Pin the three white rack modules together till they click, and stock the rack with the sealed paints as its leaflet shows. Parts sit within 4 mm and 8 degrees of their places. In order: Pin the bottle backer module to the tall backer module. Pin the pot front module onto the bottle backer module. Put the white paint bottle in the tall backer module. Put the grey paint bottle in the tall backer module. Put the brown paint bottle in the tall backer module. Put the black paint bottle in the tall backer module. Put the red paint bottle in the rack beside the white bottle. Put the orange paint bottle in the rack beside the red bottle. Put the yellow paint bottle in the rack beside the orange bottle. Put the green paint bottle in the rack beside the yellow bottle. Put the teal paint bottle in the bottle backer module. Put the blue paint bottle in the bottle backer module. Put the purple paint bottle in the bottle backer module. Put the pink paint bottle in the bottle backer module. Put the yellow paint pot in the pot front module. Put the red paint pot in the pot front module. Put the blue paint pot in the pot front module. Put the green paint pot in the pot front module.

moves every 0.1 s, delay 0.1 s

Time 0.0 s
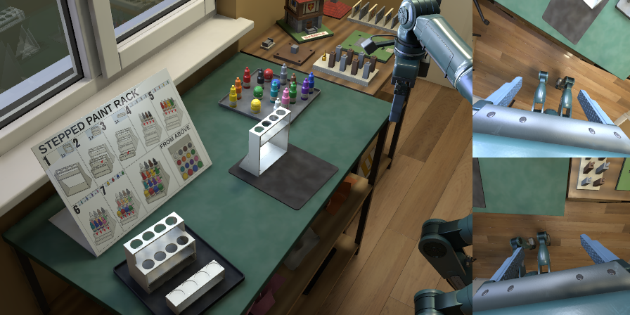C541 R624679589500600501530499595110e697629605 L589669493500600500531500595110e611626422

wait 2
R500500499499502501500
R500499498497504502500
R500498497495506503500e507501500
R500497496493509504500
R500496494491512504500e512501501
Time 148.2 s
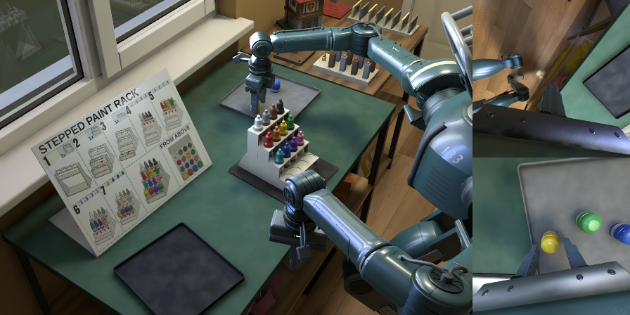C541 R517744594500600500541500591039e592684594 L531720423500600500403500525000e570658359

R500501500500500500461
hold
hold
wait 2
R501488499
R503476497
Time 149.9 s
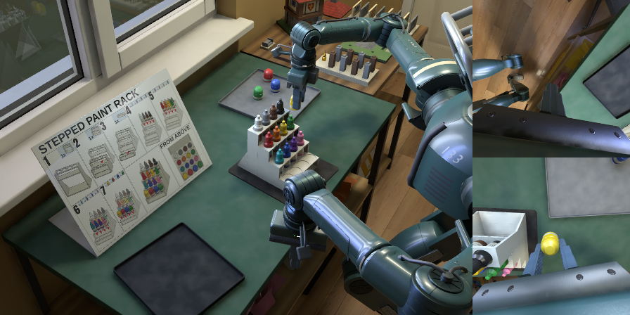C541 R547718560500600501540499592030e609679599 L531720423500600500403500525000e570658359

R520483451
R514484449499499499500e471493492
R506488447e461489488
R499492446
R491498445
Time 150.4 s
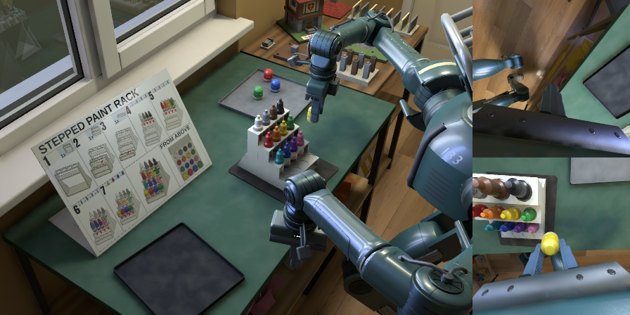C541 R553711533500600501539499592030e592675594 L531720423500600500403500525000e570658359

R483504448499499500500
R478514453
R477525459
R478535467e471509476
R481540475e479512481
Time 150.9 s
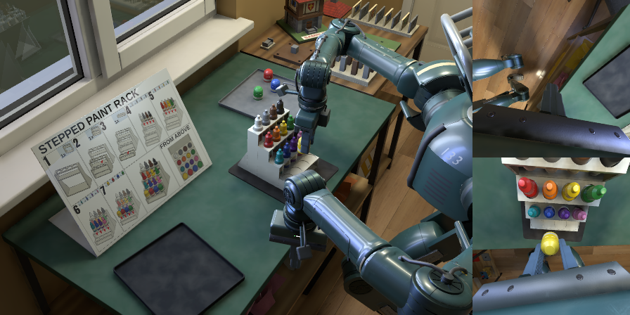C541 R542721509500600501538499592030e569675578 L531720423500600500403500525000e570658359

R487535484
R492526491
R496514497
hold
R500500500
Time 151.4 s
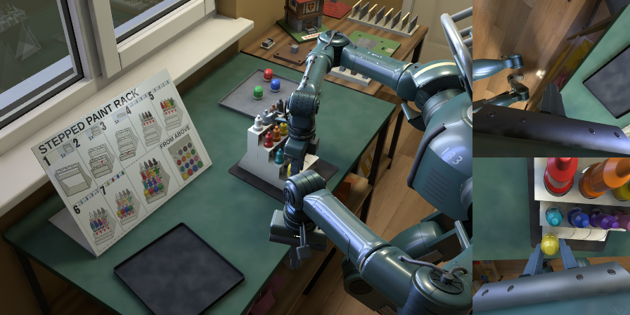C541 R539732505500600500538500592030e565680575 L531720423500600500403500525000e570658359

hold
R499500500
R496503504
R492507507500499500500
R493508506
R496507503
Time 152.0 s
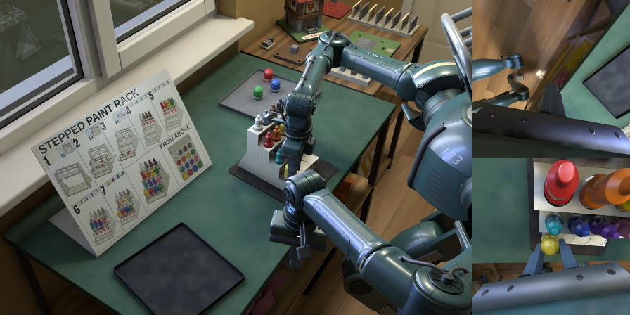C541 R536734507500600500537500593030e565681576 L531720423500600500403500525000e570658359

R499505501
hold
R500501500
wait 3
R500500500500500500510
R500500500500500500505
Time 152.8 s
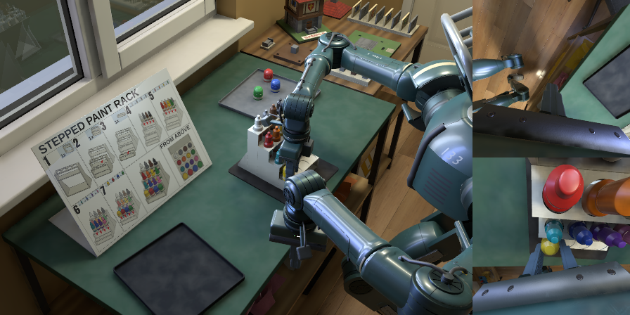C541 R536736507500600500538500593030e566682576 L531720423500600500403500525000e570658359

hold
hold
R503497499
R508492497
R509484497
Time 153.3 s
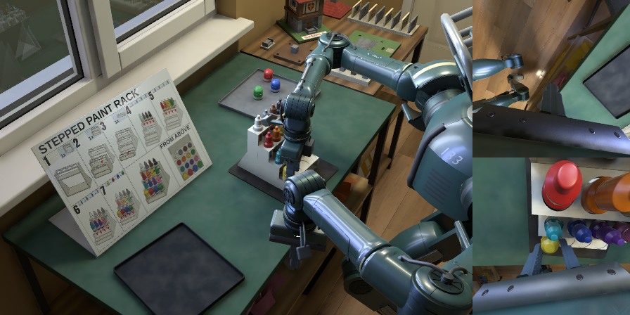C541 R537734506500600500538500593035e566681576 L531720423500600500403500525000e570658359

R505474499
R505466508
R507461522500499500500
R510463534500498499500
R510468541501498499500e531489525
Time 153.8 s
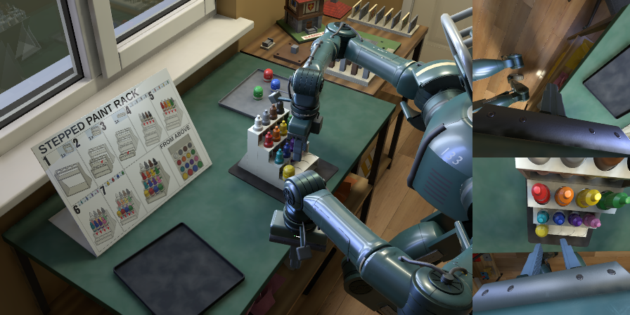C541 R541717514500600500536501593035e572675582 L531720423500600500403500525000e570658359

R509471545501498500500e535491525
R507475547500498500500
R505482550500497500500
R502490553
R500496555501498500500
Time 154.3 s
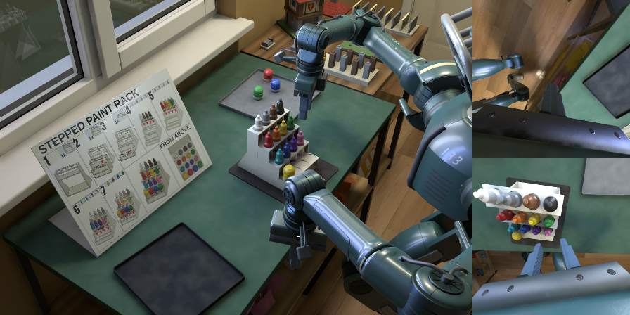C541 R544705541500600499532501595035e592674594 L531720423500600500403500525000e570658359

R497503554501497500500
R495509553501497500500
R493514553501498500500
R492517552501498500515
R491517551500498500500
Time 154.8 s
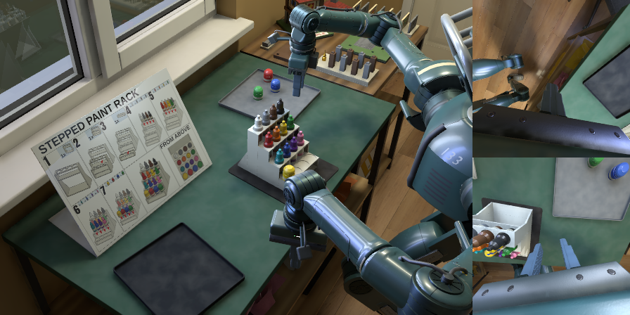C541 R542710570500600500528500596036e607678599 L531720423500600500403500525000e570658359

R490518551500498500500
R489518551501497501500
R488518551
R488518550501498501500
R487519551501497500500
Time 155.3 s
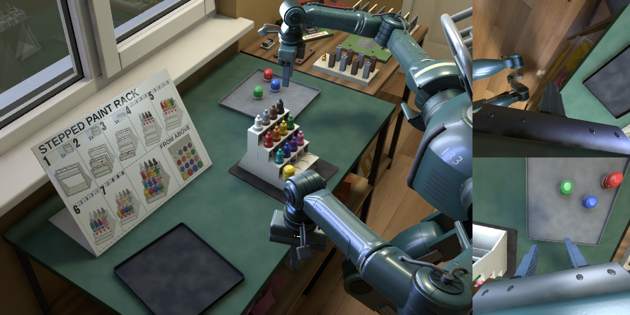C541 R537719598500600499524501597050e610680600 L531720423500600500403500525000e570658359

R488518550501497500500
R488518550501498501500e485499497
R488518551501498501500e481498496 Le500498500
R489518550501498501500
R491517549501498501500
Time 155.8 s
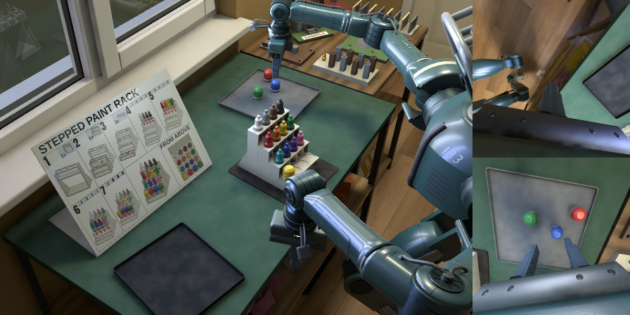C541 R531729625500600499519501598050e600680597 L531720423500600500403500525000e570658359

R493515543501498500500
R494511532
R495507519502499500500
R497503508
R498501502
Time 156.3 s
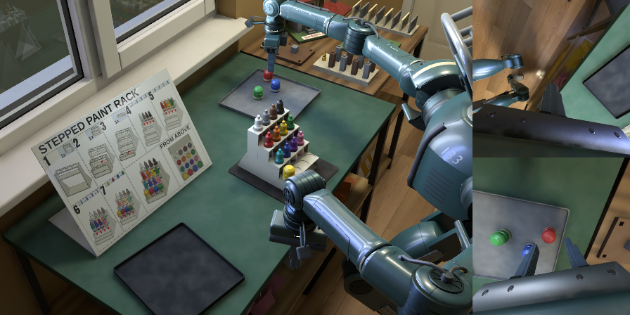C541 R529734640500600500517500599050e587681592 L531720423500600500403500525000e570658359

hold
R499500500500500500500
hold
hold
R500506498
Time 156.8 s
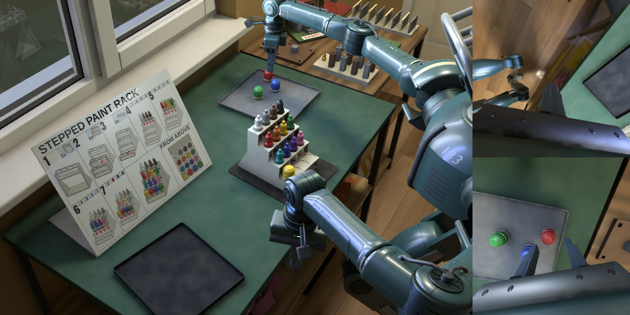C541 R529734640500600500517500599050e586681592 L531720423500600500403500525000e570658359

R500513496
R500516497
R500517498
R500515499
R500512500500500501460
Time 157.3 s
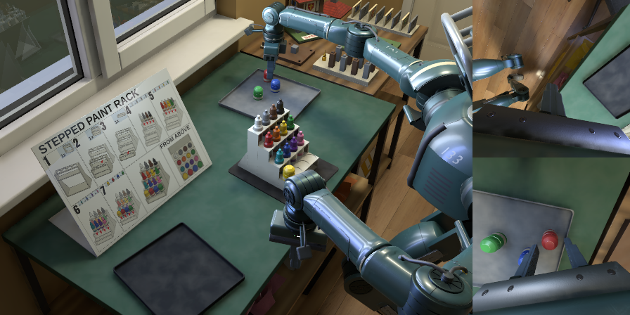C541 R529742639500600500517500599050e588684592 L531720423500600500403500525000e570658359

R500508500500500500460
R500504500500500500460
R499502500500500500460
hold
hold
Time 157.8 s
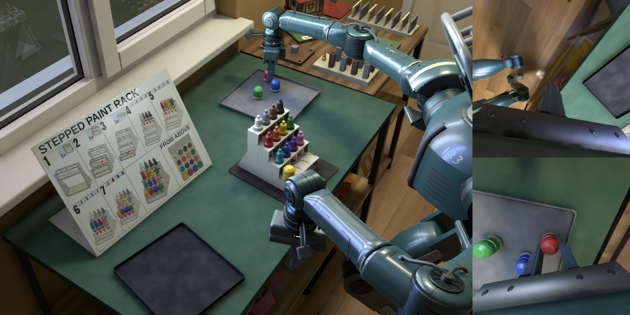C541 R529744639500600500517500599030e588685592 L531720423500600500403500525000e570658359

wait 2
R500488500
R501475497
R503466486
R505464473
R508470460499499500500
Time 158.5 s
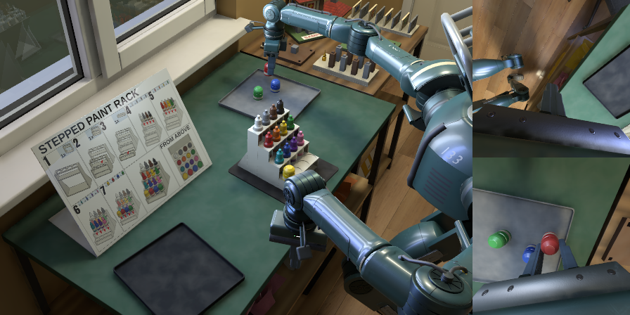C541 R530733635500600501517499599030e595681596 L531720423500600500403500525000e570658359

R511478451
R514484448
R515486447499499499500
R515487448
R515487448
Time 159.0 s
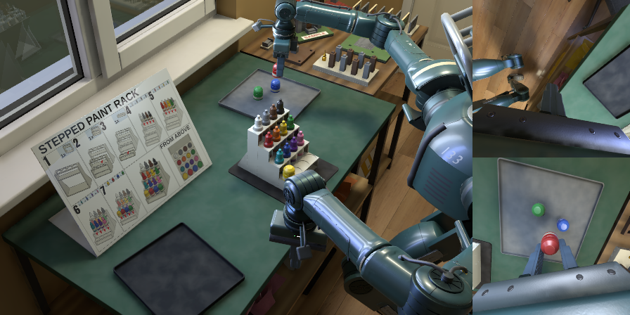C541 R536723609500600501515499599030e611680600 L531720423500600500403500525000e570658359

R516487447
R516486448499499499500
R515486447
R514486447
R513487447499499499500
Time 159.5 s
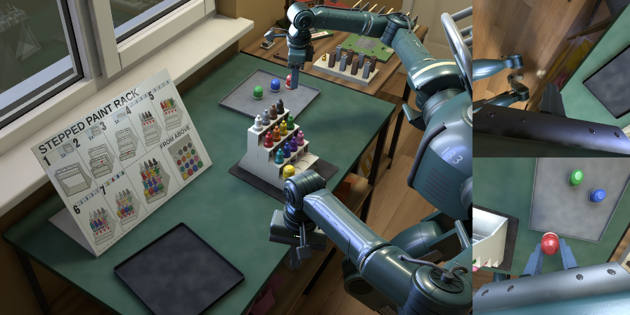C541 R544715581500600501514499599030e614679600 L531720423500600500403500525000e570658359

R512486446
R510486446e480494497 Le501500500
R508487445499499500500
R506486443
R503489445499499499500
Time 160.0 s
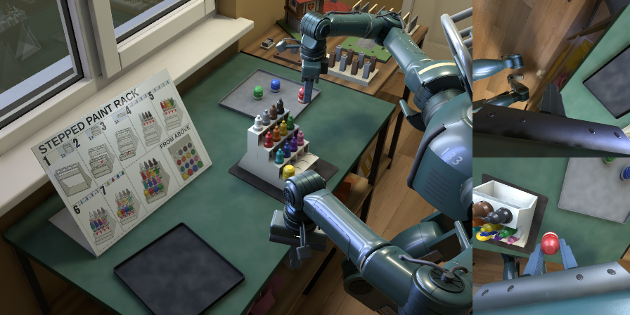C541 R550708552499600501513499599030e601676598 L531720423500600500403500525000e571658359

R500500446
R497512447
R495525452
R493534459499499500500
R493541468499499500500e475510485
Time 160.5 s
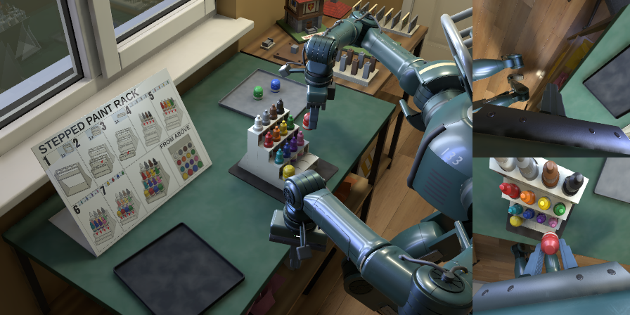C541 R549713525500600501512499599030e581675588 L531720423500600500403500525000e570658359

R493544475e481511488
R495537484
R497527491
R498515496
hold
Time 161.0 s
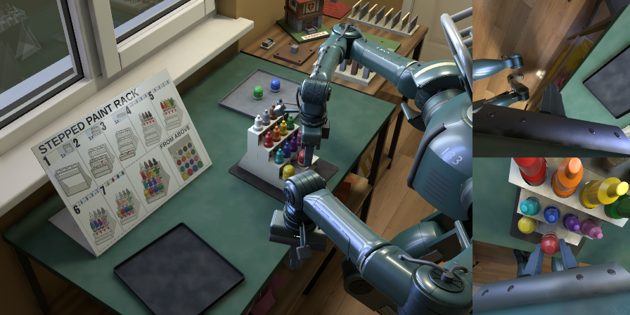C541 R546732515500600500511500599030e574680584 L531720423500600500403500525000e570658359

hold
hold
R496502500
R491504499
R490505499
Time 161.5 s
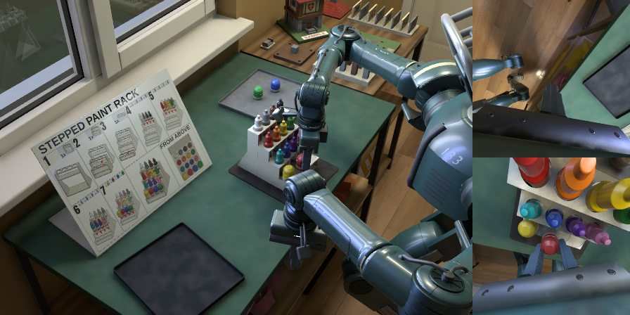C541 R544733514500600500511500599030e574681583 L531720423500600500403500525000e571658359

R491505499
R494505499
R497504500
R499503500
R500503500
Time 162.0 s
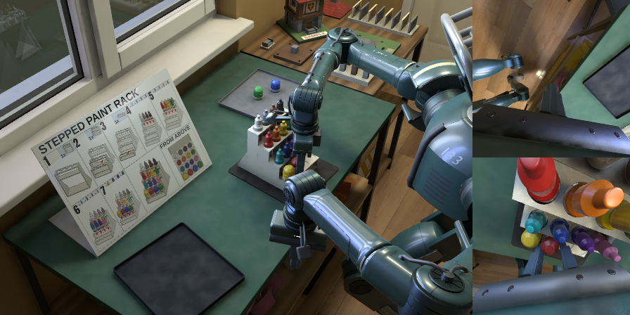C541 R541735514500600500511500599030e572682582 L531720423500600500403500525000e571658359

hold
hold
hold
R500500500500500500510
R500500500500500500505
hold
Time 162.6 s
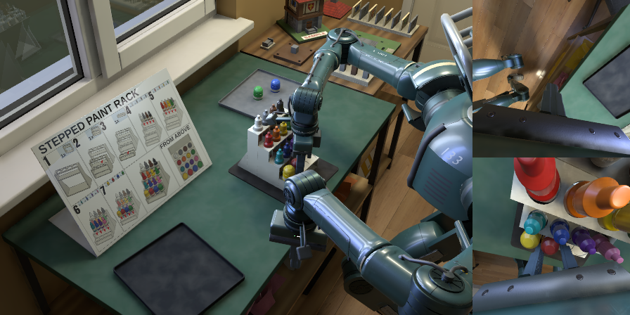C541 R542736514500600500511500599038e572682582 L531720423500600500403500525000e571658359

hold
R503497500
R508493499
R509485499
R506475500
